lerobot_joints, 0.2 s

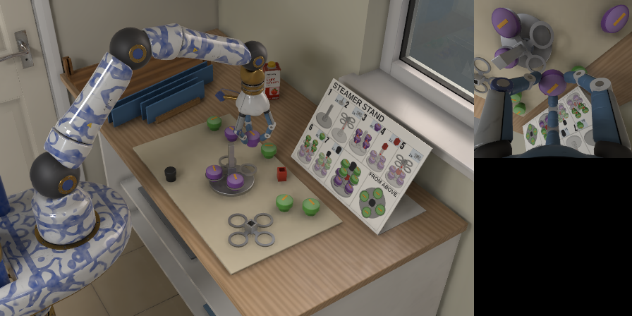R joints -10 39 -19 76 13 66 -21, 609 -22 134, 1 0 -100, 98 18 1, 40, tips 0 -29 146, 24 14 146, -24 14 146. Torso joints 508. Camera -224 -1160 1192, 44 64 -63, 82 -57 0
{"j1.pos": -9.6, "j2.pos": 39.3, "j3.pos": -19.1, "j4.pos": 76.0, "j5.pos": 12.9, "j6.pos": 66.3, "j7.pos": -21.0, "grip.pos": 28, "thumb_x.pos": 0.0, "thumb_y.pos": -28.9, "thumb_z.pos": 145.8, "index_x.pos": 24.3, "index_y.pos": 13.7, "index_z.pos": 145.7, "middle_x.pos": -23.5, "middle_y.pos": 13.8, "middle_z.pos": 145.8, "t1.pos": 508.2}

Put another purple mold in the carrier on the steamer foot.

{"j1.pos": -16.1, "j2.pos": 33.6, "j3.pos": -22.4, "j4.pos": 86.6, "j5.pos": 13.7, "j6.pos": 62.6, "j7.pos": -4.8, "grip.pos": 18, "thumb_x.pos": 0.0, "thumb_y.pos": -17.4, "thumb_z.pos": 141.7, "index_x.pos": 9.9, "index_y.pos": 4.9, "index_z.pos": 139.5, "middle_x.pos": -9.2, "middle_y.pos": 4.7, "middle_z.pos": 139.4, "t1.pos": 508.1}
